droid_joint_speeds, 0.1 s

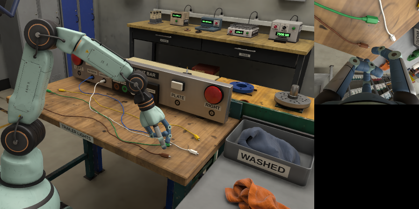R joints 56 2 113 2 35 21, 265 -416 917, 11 -41 -91, 23 -88 42, 33, tips 0 28 102, 19 11 146, -20 12 147. Torso joints 93. Base. Camera -487 -884 1485, 76 50 -42, 57 -82 4

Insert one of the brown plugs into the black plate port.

[-0.01, 0.03, 0.09, 0.00, -0.12, 0.01, 0.77, 0.000, 0.000, 0.000, 0.000, 0.000, 0.000, 0.000, 0.000, 0.000, 0.000, 0.000, 0.000, 0.00]
